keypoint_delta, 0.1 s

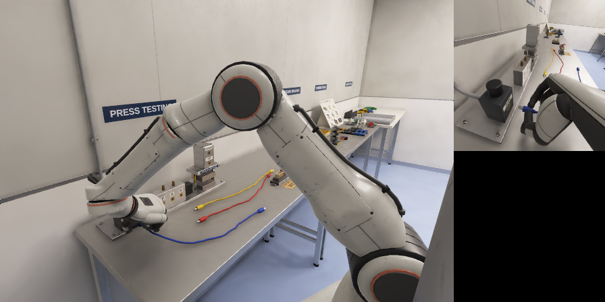R -301 487 699, -36 87 32, 67 0 75, 0, tips 25 51 154, 26 80 155, 9 64 89, -14 61 79, -31 59 71. Base. Camera 529, 0 30 95, 100 1 0

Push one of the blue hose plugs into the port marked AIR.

R501499500498501499498501500t503523488i504478487m500500499r499501499l501500500
